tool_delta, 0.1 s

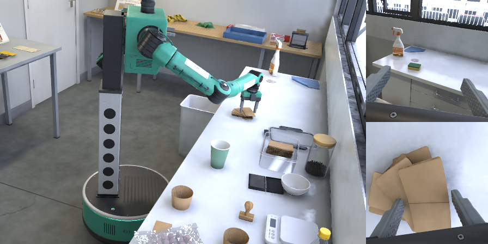R 479 882 2047, -1 100 -1, 99 1 13, 74. L -5 593 2598, 100 7 6, 5 7 -100, 110. Base. Camera 920, 5 44 90, 99 -10 0

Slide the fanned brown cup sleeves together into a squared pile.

R499501499500501500480 L500500500500500500500 B500500500
